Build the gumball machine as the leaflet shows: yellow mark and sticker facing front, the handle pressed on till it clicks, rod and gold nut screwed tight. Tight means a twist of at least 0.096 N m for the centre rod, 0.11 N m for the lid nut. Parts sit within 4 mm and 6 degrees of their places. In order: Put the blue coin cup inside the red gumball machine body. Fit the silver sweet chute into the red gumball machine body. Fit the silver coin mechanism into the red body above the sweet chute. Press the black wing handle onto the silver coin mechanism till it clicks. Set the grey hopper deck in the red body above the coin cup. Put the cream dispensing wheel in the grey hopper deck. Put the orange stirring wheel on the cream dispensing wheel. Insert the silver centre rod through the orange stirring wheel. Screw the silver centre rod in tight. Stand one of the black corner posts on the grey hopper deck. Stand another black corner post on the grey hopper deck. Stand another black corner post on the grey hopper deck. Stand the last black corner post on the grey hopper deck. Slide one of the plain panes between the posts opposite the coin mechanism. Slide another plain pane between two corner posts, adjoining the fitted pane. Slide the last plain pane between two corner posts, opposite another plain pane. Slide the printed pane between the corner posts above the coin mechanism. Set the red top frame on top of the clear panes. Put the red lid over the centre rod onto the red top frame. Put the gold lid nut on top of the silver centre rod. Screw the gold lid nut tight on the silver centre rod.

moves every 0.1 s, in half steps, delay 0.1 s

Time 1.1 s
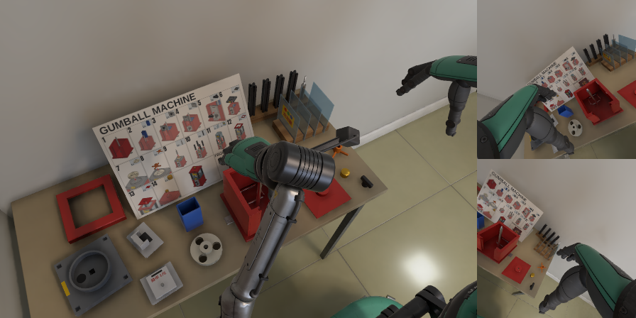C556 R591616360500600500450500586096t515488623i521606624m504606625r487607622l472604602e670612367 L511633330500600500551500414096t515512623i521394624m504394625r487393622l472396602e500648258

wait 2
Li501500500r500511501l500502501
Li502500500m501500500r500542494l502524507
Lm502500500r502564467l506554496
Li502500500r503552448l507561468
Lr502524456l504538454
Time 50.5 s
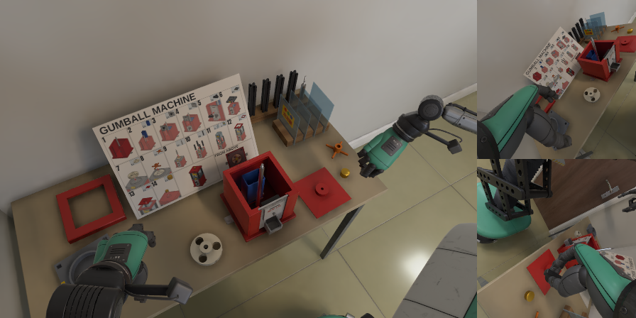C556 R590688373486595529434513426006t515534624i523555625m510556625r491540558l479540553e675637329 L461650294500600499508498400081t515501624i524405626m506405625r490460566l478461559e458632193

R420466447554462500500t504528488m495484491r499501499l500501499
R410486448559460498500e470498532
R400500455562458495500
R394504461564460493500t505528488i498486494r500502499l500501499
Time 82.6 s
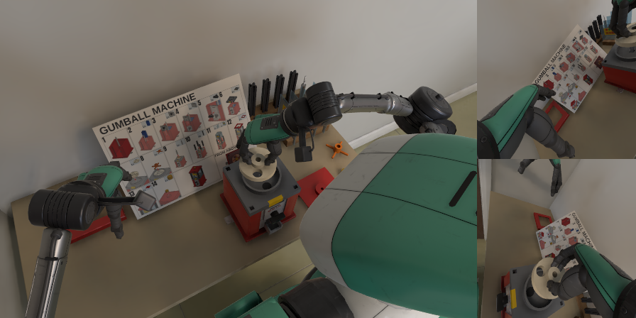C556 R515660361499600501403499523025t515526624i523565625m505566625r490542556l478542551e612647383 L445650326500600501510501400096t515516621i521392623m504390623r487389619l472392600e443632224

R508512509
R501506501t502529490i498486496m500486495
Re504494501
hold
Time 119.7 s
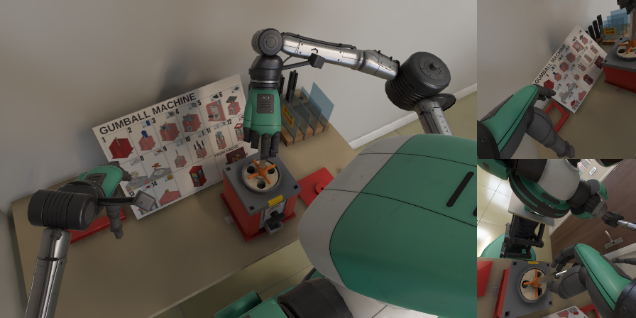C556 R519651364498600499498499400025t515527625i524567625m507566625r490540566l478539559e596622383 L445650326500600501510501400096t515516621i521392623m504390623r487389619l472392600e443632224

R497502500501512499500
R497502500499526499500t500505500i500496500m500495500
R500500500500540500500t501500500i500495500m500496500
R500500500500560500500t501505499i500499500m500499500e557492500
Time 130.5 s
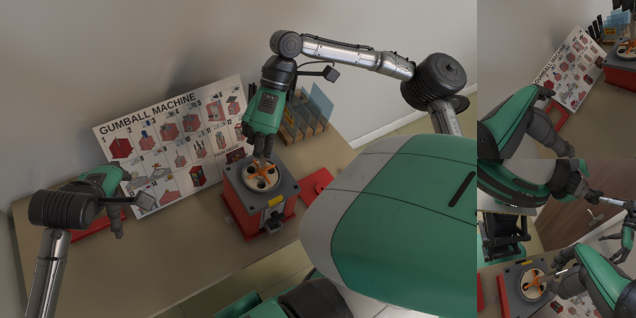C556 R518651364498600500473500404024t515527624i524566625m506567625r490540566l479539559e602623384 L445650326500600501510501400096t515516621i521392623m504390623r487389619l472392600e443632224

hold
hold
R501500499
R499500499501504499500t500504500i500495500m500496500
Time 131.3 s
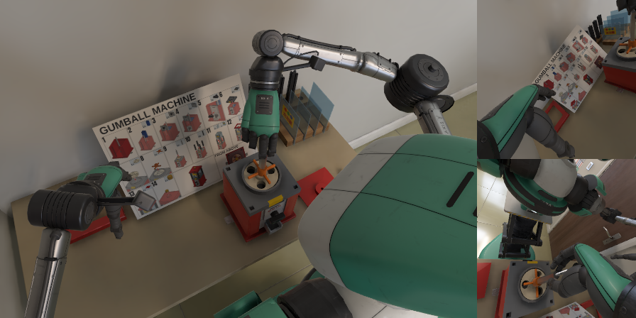C556 R518652364500600500491499400017t515530624i524562626m506562625r490541566l479539559e597623384 L445650326500600501510501400096t515516621i521392623m504390623r487389619l472392600e443632224

R501500499500574500500t501509497i499496498m500496498r500500499l500500499
R501500501501592501500t502520493i498492496m499492495r500500497l500500497
R501500501501604501500t503524491i498490496m499490495e592478488
R501498499499610501500t502522491i499491496m499489494r500500497
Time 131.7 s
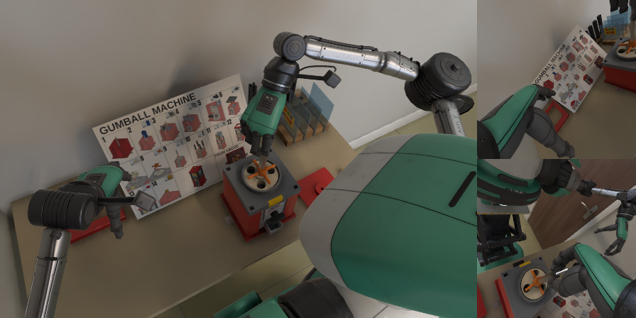C556 R518652364500600500445500417009t516535623i523557624m506560624r490541565l479540558e609623384 L445650326501600501510501400096t515516621i521392623m504390623r487389619l472392600e443632224

R501498499499612501500i499490496m500488494r500500497l501500498
R500498500499608501500t502521491i499489496m500486494l501501498
R500498500501606501500t502520492r500500497l500501498e533450476
R503498500501604501500t501519493i498491497m499487495r500500497l500500498
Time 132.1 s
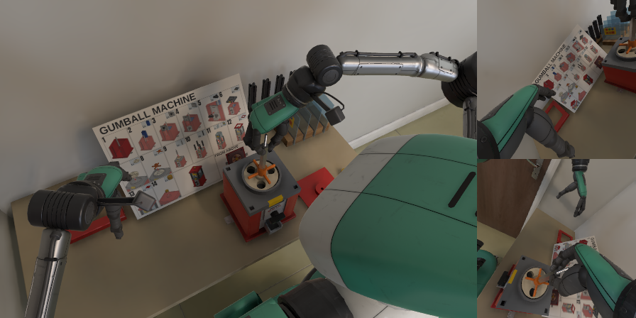C556 R518652364499600499402499480006t516537623i523556624m506560624r491540561l479540555e624616380 L445650326500600501510501400096t515516621i521392623m504390623r487389619l472392600e443632224

R503498500501606499500t501517494m499488495l500500498
R501500501501608499500t501513495i498493498m499490496r499501498l500501498e453434484
R503500503501610499500t500510496m500491496r499501498l500501498
R506498503501612499500t500509497i499494498e417430478
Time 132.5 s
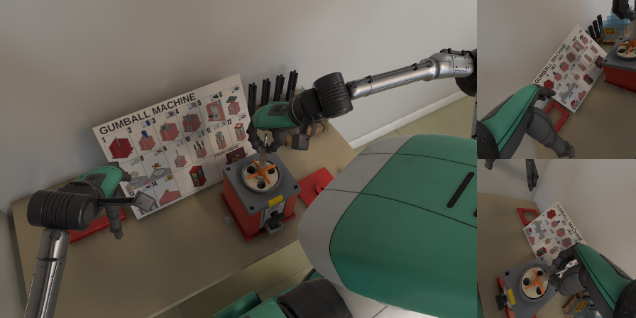C556 R518652363499600499415499553007t516537623i523557624m506561625r490541558l479540553e622604376 L444650326500600501510501400096t515516621i521392623m504390623r487389619l472392600e443632224

R506498503500614497500t499507497r500501499l500501499
R507498504500616497500i499494498e396444468
R508496503501616499500m499492497r500502499e397456464
R507496501501614499500t499510497e403466461
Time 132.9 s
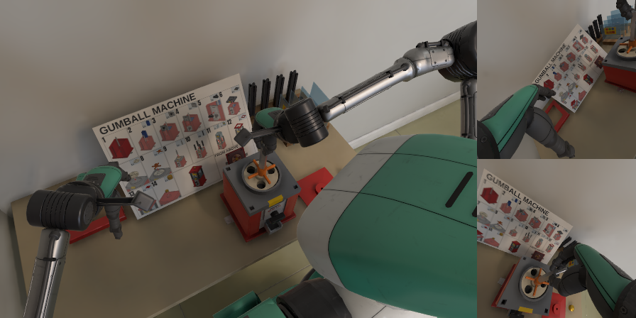C556 R517652363498600499479501598008t517535623i524557624m507560625r490542556l478542551e603592371 L444650326500600501510501400096t515516621i521392623m504390623r487389619l472392600e443632224

R507496501500614497500t498513496e410466451
R508496500500608497500t498515495i498494498m500493497
R507496499500574497500t498515495e451492473
R507496499t498514495
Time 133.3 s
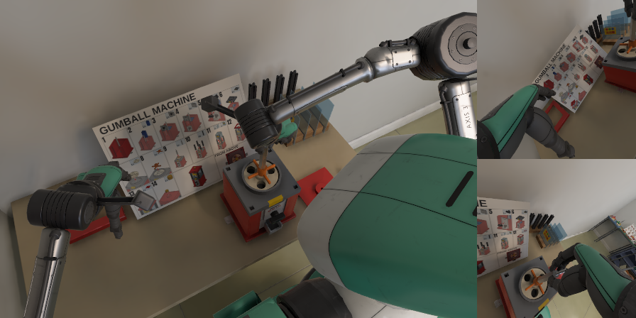C556 R517652364497600501556501583008t517534624i524556624m506558624r490543556l478542551e585586363 L444650326500600501510501400096t515516621i521392623m504390623r487389619l472392600e443632224

Rt498513496i499496498m500495498
Rt498512496
Rt498510497i500497499m500497499
R509494497499494496500t499504499i500499500m500499500
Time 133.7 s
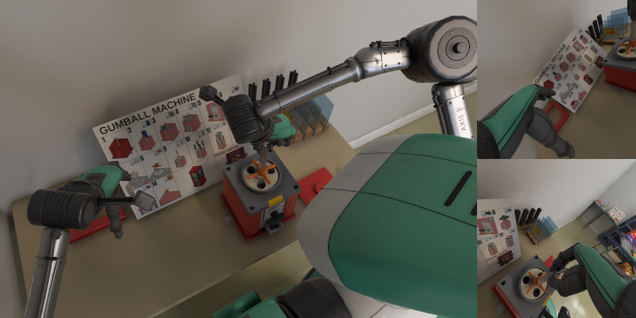C556 R517652364497600501567501574008t516533624i523556624m507558624r490543556l478542551e582585361 L444650326500600501510501400096t515516621i521392623m504390623r487389619l472392600e443632224

R511494497499488496500t500499500i500500501m500501500
R511494497499474496500i499501500
R510496496500456497500t498500500i499502500m500503500
R507498496499430499500t498500499i500502499m500503500
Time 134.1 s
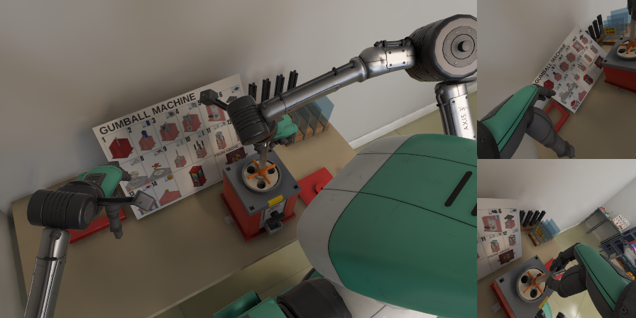C556 R518651364499600500557500582014t518529625i523557625m507559625r490543556l478542551e584585362 L445650326500600501510501400096t515516621i521392623m504390623r487389619l472392600e443632224

R506500497499404499500t498498499i500505500m500506500r500500501l500500501e575504525
R504500499500390500500t499497499i500507500r500498504l500498503
R501498499500386500500t499498500i500508500m500504500r500499503l501497504e600526533
R500500497501386499500i500504500r500498506l500499504
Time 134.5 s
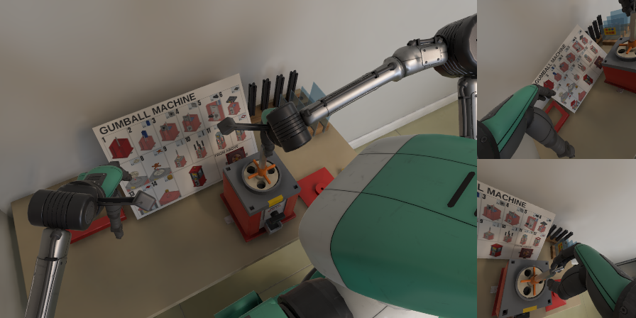C556 R519651364499600500493500600022t516528624i523564625m507564625r490542558l478541553e598586366 L445650326500600501510501400096t515516621i521392623m504390623r487389619l472392600e443632224

R500500497503386500500m500501501r500499505l500500502
R500502497501388501500r500500504l500500502e599568529
R500500500500388500500r500500502
R500500500500390500500r500500502l500500502
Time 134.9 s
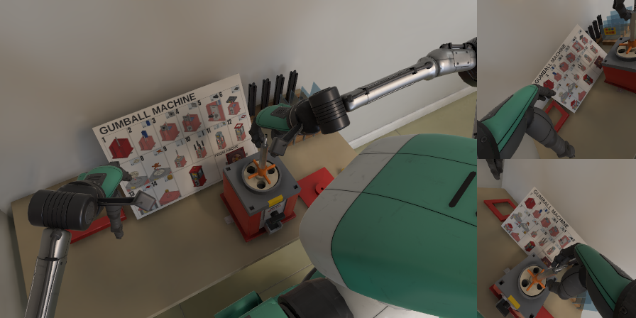C556 R519652363500600501424499564024t515527624i523567625m507566625r490541564l478540556e618597373 L445650326500600501510501400096t515516621i521392623m504390623r487389619l472392600e443632224

R501498501500394503500e545564514
R500498500500396503500i501499501r500500502l500500502
R500498500500398503500m500500499e493564524
R499498501499396501500i500499500
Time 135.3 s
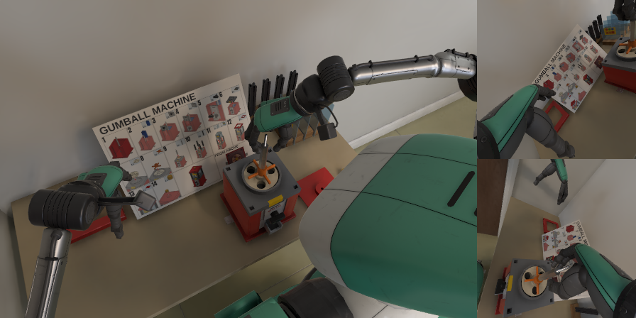C556 R519651363499600502400499494024t515528624i524567626m507567626r490540566l478540558e627610377 L445650326500600501510501400096t515516621i521392623m504390623r487389619l472392600e443632224

R500500503499392501500l501499501
R500500500499388501500m500499500
R500498500500388500500e412524519
R500498500500388500500
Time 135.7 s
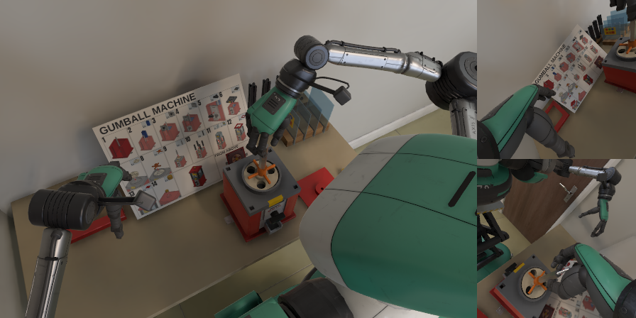C556 R519652364498600500433498426024t515528624i523566625m507567625r490541566l479539560e617621382 L445650326500600501510501400096t515516621i521392623m504390623r487389619l472392600e443632224

R500498500500388500500e392508505
R499500499500410500500
R499500499501454499500
hold
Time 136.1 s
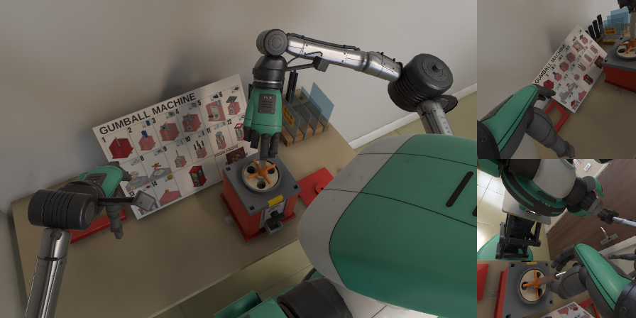C556 R519651363497600498495498400024t515528624i523566625m506566625r490540566l479539560e598624384 L445650326500600501510501400096t515516621i521392623m504390623r487389619l472392600e443632224

hold
hold
hold
R496502501500506497500t500502500i500498500m500497500
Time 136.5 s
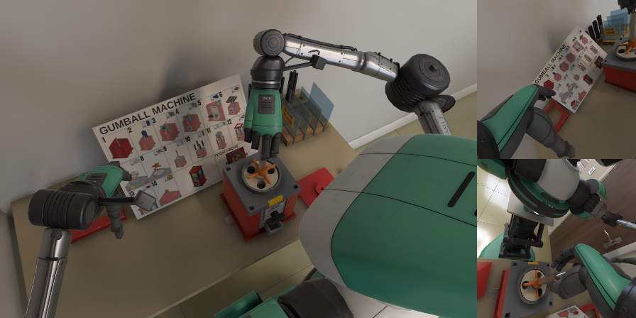C556 R519651363498600499496499400024t515528624i523566625m506566625r490540566l479539560e597624384 L445650326500600501510501400096t515516621i521392623m504390623r487389619l472392600e443632224

R494502503500514497500t500504500i500496500m500495500
R496502501500528497500i500496500m500495500
R500500500501542499500t499503500i500496500m500495500e538494502
R500500500500566500500t499503500i500496500
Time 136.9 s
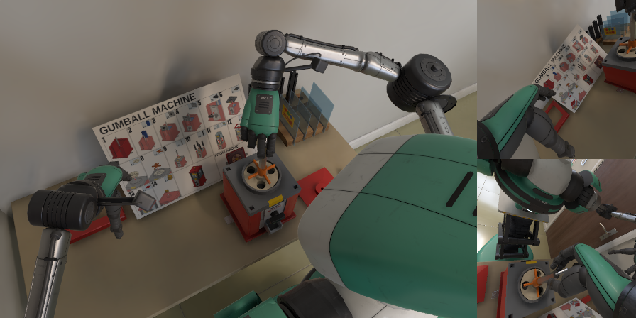C556 R518652364500600499482499402016t515531624i523562625m506561625r490540566l479539560e598624384 L445650326500600501510501400096t515516621i521392623m504390623r487389619l472392600e443632224

R500500500501586501500t500503500m500499500e583486496
R501500501501602501500t501504499m500498499
R501500501500610500500t502513496i499495498m499493497r500500497l500501498
R501500499499612501500t502521492i498491496m499488494l501500497e578470479
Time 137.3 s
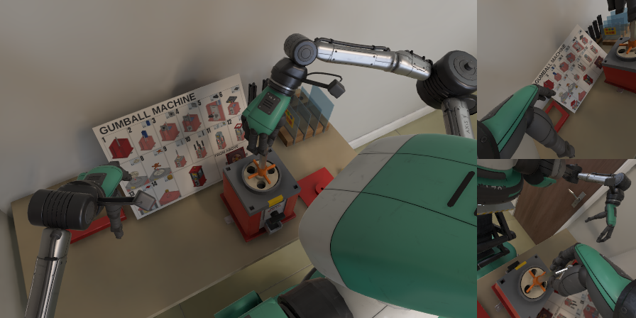C556 R518652364500600500427500431011t515534624i523559625m507561626r490540566l479539560e613621383 L445650326500600501510501400096t515516621i521392623m504390623r487389619l472392600e443632224

R501498499500610503500t502517494i499492497m499488495r500500497l501500497
R501498499500606503500t501516494r500500497l501500497e541450473
R500498500501604501500t501515495r500500497
R501498501500604500500t501513495i499494498r500500497l500500498
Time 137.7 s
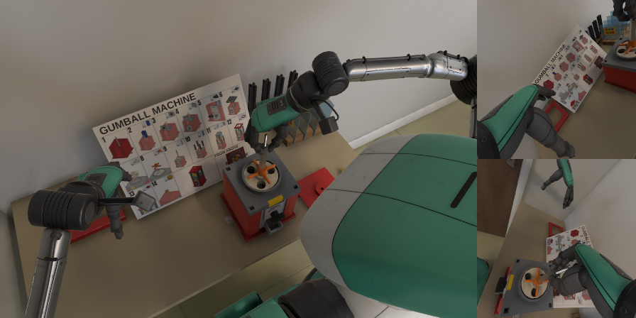C556 R518652364499600499400499502007t516537623i524557624m506560625r490540562l479539556e625613378 L445650326500600501510501400096t515516621i521392623m504390623r487389619l472392600e443632223

R501498501500608500500t500512496m500489496r500500497l500500498
R501498501500610500500t500510496i499495498m500490496l500500498e442430481
R503498503501612499500t499509497m499491496r500501497l500501498
R504498501501614499500t499508498i499496499m499492497l500501498e405430472
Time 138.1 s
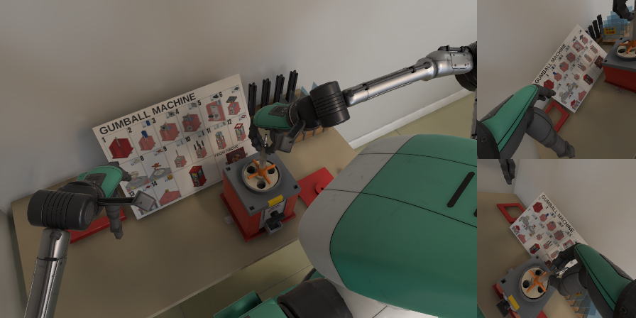C556 R518652363498600499430499571008t517536623i524557625m507560626r490540559l479539553e620601375 L445650326500600501510501400096t515516621i521392623m504390623r487389619l472392600e443632224

R506496503501614499500
R506496503501614499500t498508497r499501499l500501499e396452465
R506496503500614497500t497508497i499497499r499501499
R506496503500614497500t497507497i499498499m500495498l500501499e406470455
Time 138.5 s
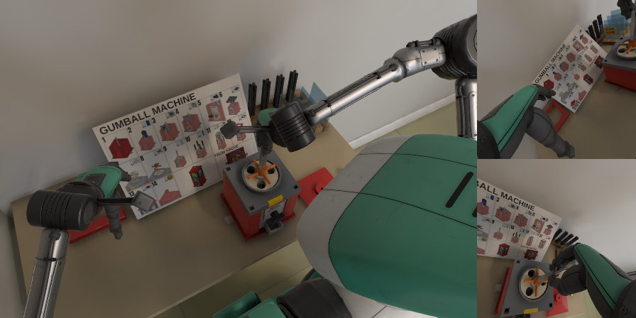C556 R517652364497600500503500600009t517534624i524557625m506559625r490541557l478541551e599590369 L444650326500600501510501400096t515516621i521392623m504390623r487389619l472392600e443632224

R504498501499614499500t497507498i499499500m500497499r500501499e417472450
R504496499500586500500t497507498i499500500m500498499
R504496499499542499500t498509497r500501499
hold
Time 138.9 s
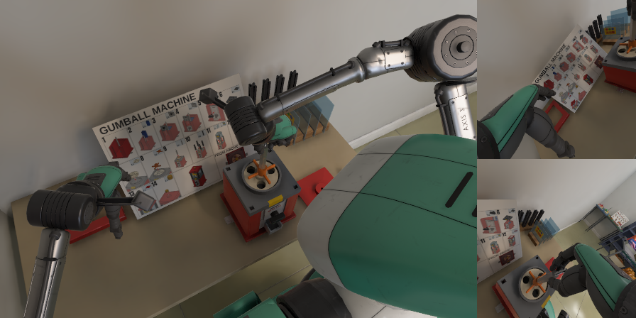C556 R517652364498600501565500576010t515533624i523557625m507558625r490542556l478542551e583585361 L444650326500600501510501400096t515516621i521392623m504390623r487389619l472392600e443632224

Rt499507498
Rt500509497m500498499
R504496499499496499500t500504499m500499500
R507496499499490499500t499500500i500499500m500501500
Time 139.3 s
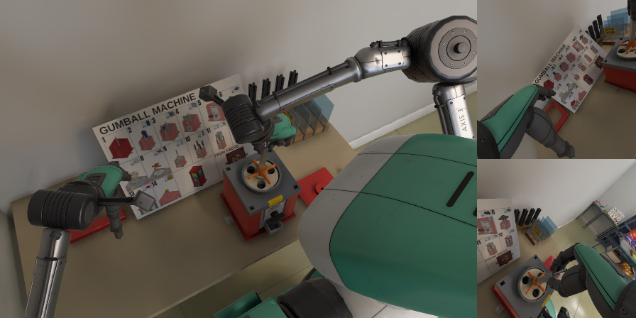C556 R518652364498600501567500575011t515532624i523558625m507558625r490543556l478542551e582585361 L445650326500600501510501400096t515516621i521392623m504390623r487389619l472392600e443632224

R507496499499478499500t500499500i500501500
R506498497499462499500t499499500i500502500m500503500
R503500497499438499500t499499499i500503500m500503500
R501500499499410499500t499498499i500504500m500504500e566500519
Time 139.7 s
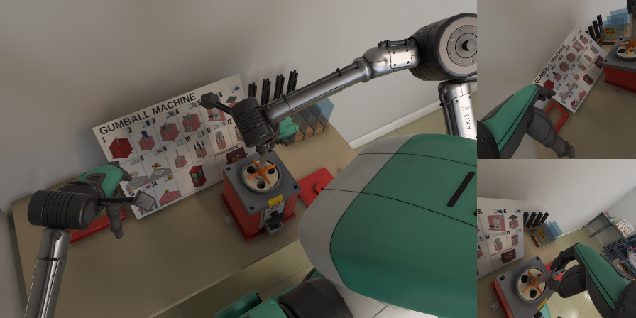C556 R518651364499600501550500586016t515529625i523559625m507560625r490543556l478542551e585585362 L445650326500600501510501400096t515516621i521392623m504390623r487389619l472392600e443632224

R501500499500394500500t500497500i500505500m500506500r500499502l500499501
R503500497500390500500t500498500i500505500r500498506l500498505
R503500497500388500500r500499505l500498504e603540536
R499500499500388500500r500499503l501499506
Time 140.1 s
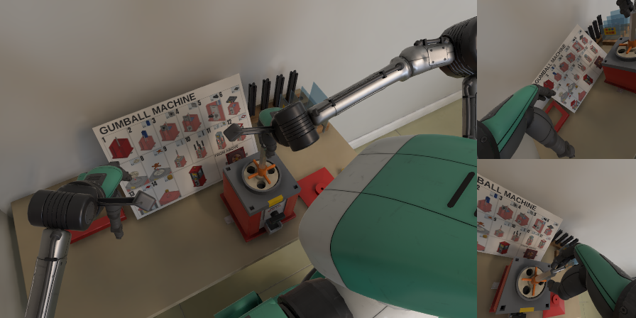C556 R519652364500600501478499598024t515527624i523565625m507566625r490541559l478540553e601587367 L445650326500600501510501400096t515516621i521392623m504390623r487389619l472392600e443632224

R499500499499388501500r500498503e600562530
R499502499499388501500r500498503l501500504
R501500499500390503500r500499503l500500502
R501500501500394503500e552564516
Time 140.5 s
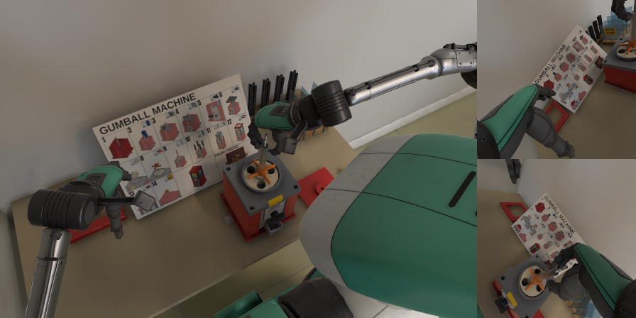C556 R519652363500600501415499552024t515527624i523566625m507566625r490539563l479539559e620599374 L445650326500600501510501400096t515516621i521392623m504390623r487389619l472392600e443632224

R499498501499396501500r500501502l500500501e524568521
R497498500499396501500e491588534
R499500501499394501500
R499500504497390500500
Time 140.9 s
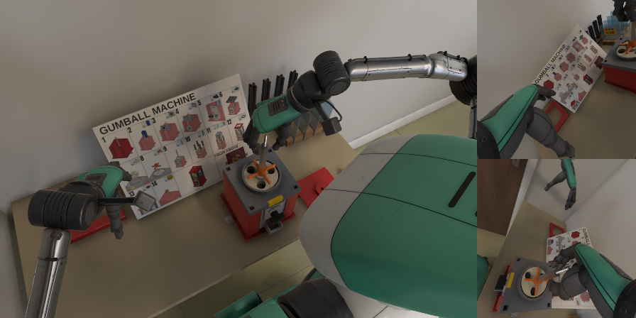C556 R519652364499600502402499480025t515527624i523566625m507567625r490540566l478539560e625614379 L445650326500600501510501400096t515516621i521392623m504390623r487389619l472392600e443632224

R499500501497388500500
R499498499497388500500e416524518
R500498497497388500500
R499498499499388499500
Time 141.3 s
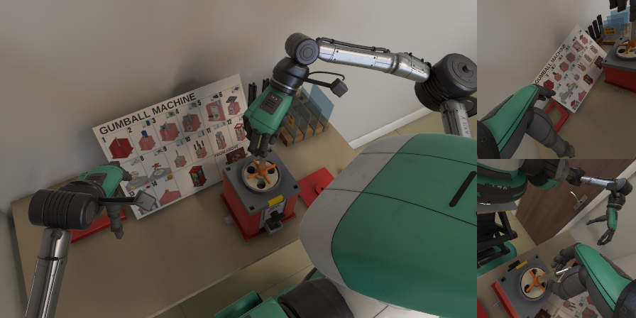C556 R519652364498600501445500416025t515527624i523566625m507567625r490540566l478539560e613623383 L445650326500600501510501400096t515516621i521392623m504390623r487389619l472392600e443632224

R499500499499404499500e410494497
R499500499499444499500
hold
R503498500499498499500
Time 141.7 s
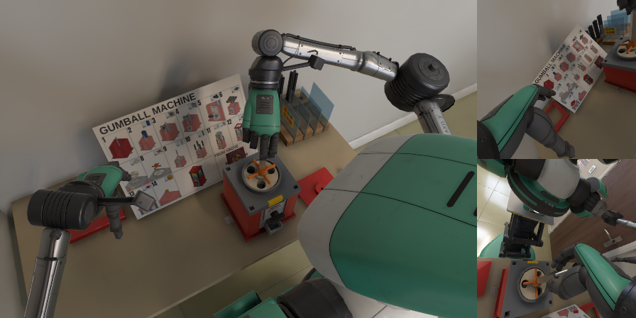C556 R518652364498600499497499400025t515527624i523566625m507567625r490540566l478539560e596623383 L444650326500600501510501400096t515516621i521392623m504390623r487389619l472392600e443632224

hold
R500500500499502499500t500503500i500496500m500496500
R499502499500508497500t500504500m500495500
R497502500500520497500i500496500m500495500
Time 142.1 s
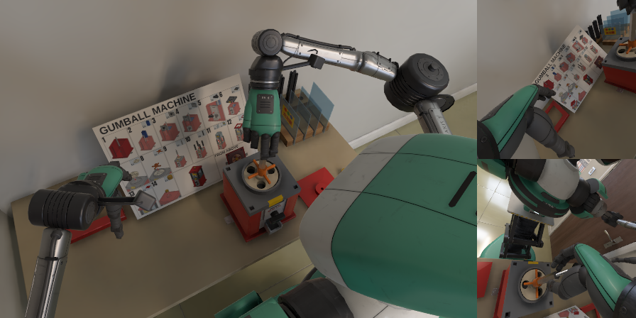C556 R519652364499600499496499400021t515528624i523564625m507565625r490540566l478539560e596623383 L445650326500600501510501400096t515516621i521392623m504390623r487389619l472392600e443632224

R500502500501534499500t500503500i500496500m500495500
R501500499500550500500t500503500i500496500
R501500501500572500500t500503500e571494501
R501500501500592500500t500504500m499500500
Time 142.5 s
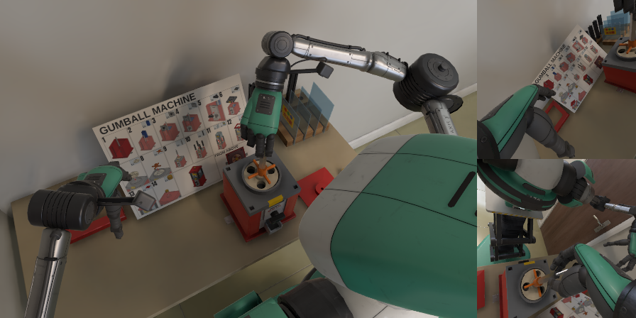C556 R518652364500600499468499405013t515532624i523559625m507560626r490540566l478539560e601624384 L445650326500600501510501400096t515516621i521392623m504390623r487389619l472392600e443632224

R501500501501606501500t501506498i500497499m499495498l500500499e592480488
R500498500500610503500t502515494i499493497m499490495r500500497l501500497
R501498499500610503500t502517493i499491496m500487494e577464475
R503498500499608501500t501514495i499494498m500488495r500500497
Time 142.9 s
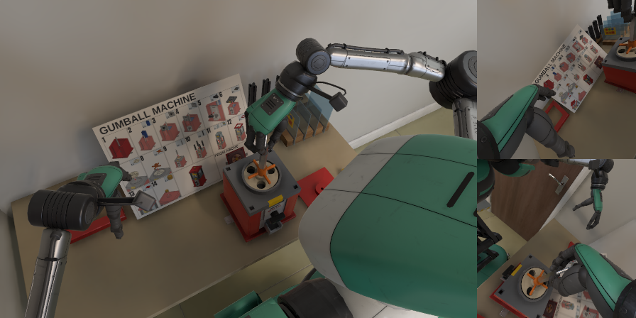C556 R518652364499600500412499453007t516536623i523556624m506561626r490540564l479539558e619620382 L445650326500600501510501400096t515516621i521392623m504390623r487389619l472392600e443632224

R503498500500606500500t500514495i499493498m499487495r500500497l501500498
R503498500501606501500l501500498
R503498500501606501500t500512496i499494498r500500497l500500498e486438480
R504498501500608500500t499509497i499495498m500490496r500500497l500500498
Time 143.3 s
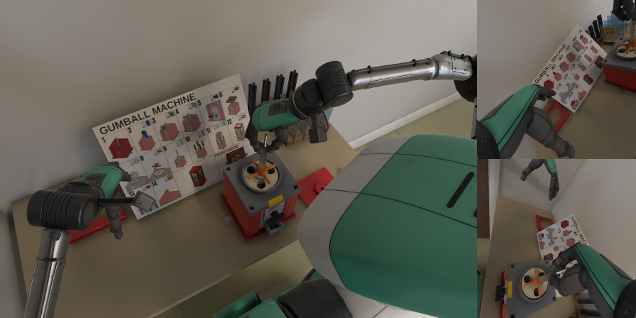C556 R518652363498600499404498526006t516537623i524556625m505561626r490540561l479539555e626611377 L444650326501600501510501400096t515516621i521392623m504390623r487389619l472392600e443632224

R506498503501610499500t499508497i499496498l500500498
R506498503501614499500t498506498m500491496r500501497l500501498e412430480
R507496504500614497500t497505498l500501498
R507496504500614497500i499496499m500491496e394442467
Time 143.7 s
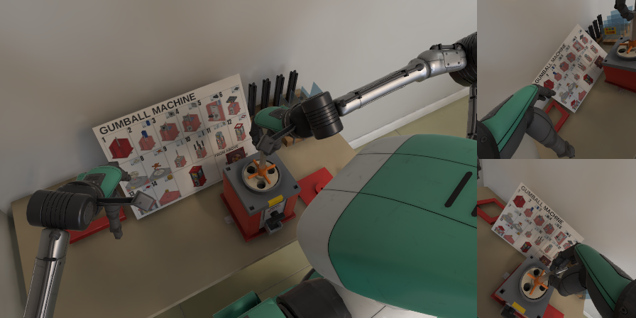C556 R517652363497600499451499587007t517536623i524557624m506561626r490540558l479540553e614598374 L444650326500600501510501400096t515516621i521392623m504390623r487389619l472392600e443632224

R508496503501616496500r499501499l500501499e393454462
R508496503503616497500t497508497l500501499e398464460
R508496500501614496500t496509497r500502499e408464450
R508494500500610497500t496510497
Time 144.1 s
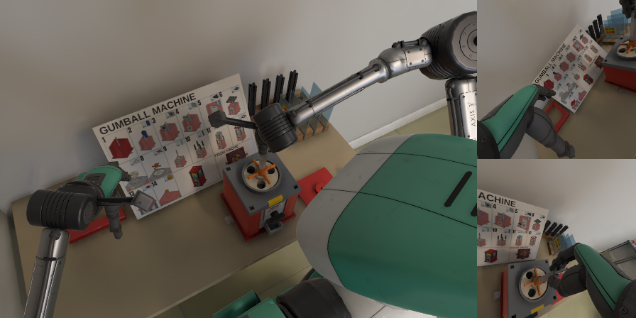C556 R517652364497600500529500596008t517534623i524556624m507559625r490541556l478541551e593588367 L444650326500600501510501400096t515516621i521392623m504390623r487389619l472392600e443632224

R508494500501574499500m499494497r500502499
R507496499501530499500
Rt497510497i499499499m500495498
Rm500496498
